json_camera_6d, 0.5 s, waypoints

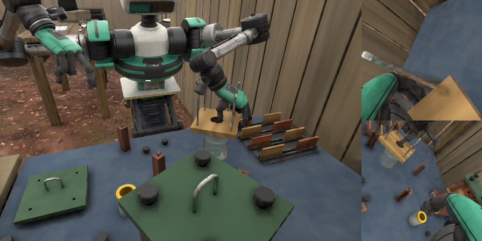R -291 -108 603, -3 91 41, 96 15 -26, 93, tips 15 -7 124, 24 101 125, 6 101 126, -10 40 66, -22 40 60. L 166 8 710, 4 76 65, -95 -16 26, 43, tips 16 -15 124, 24 -73 125, 7 -73 125, -11 -43 56, -22 -42 51. Base. Camera 513, 0 -86 -51
{"right": {"position": [-0.291, -0.108, 0.603], "rotation": [0.295, -0.386, 0.874, 0.955, 0.148, -0.257], "gripper": 0.093, "thumb": [0.015, -0.007, 0.124], "index": [0.024, 0.101, 0.125], "middle": [0.006, 0.101, 0.126], "ring": [-0.010, 0.040, 0.066], "little": [-0.022, 0.040, 0.060]}, "left": {"position": [0.166, 0.008, 0.710], "rotation": [-0.301, 0.626, -0.719, -0.952, -0.162, 0.258], "gripper": 0.043, "thumb": [0.016, -0.015, 0.124], "index": [0.024, -0.073, 0.125], "middle": [0.007, -0.073, 0.125], "ring": [-0.011, -0.043, 0.056], "little": [-0.022, -0.042, 0.051]}, "base": [0.000, 0.000, 0.000]}

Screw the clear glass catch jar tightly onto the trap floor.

{"right": {"position": [-0.201, -0.089, 0.576], "rotation": [0.595, -0.625, 0.506, 0.783, 0.307, -0.541], "gripper": 0.096, "thumb": [0.015, -0.013, 0.123], "index": [0.024, 0.106, 0.124], "middle": [0.006, 0.106, 0.125], "ring": [-0.010, 0.040, 0.066], "little": [-0.021, 0.040, 0.060]}, "left": {"position": [0.166, 0.008, 0.709], "rotation": [-0.302, 0.626, -0.719, -0.952, -0.166, 0.256], "gripper": 0.028, "thumb": [0.018, -0.051, 0.115], "index": [0.022, -0.055, 0.121], "middle": [0.006, -0.056, 0.120], "ring": [-0.011, -0.043, 0.055], "little": [-0.022, -0.042, 0.051]}, "base": [0.000, 0.000, 0.000]}
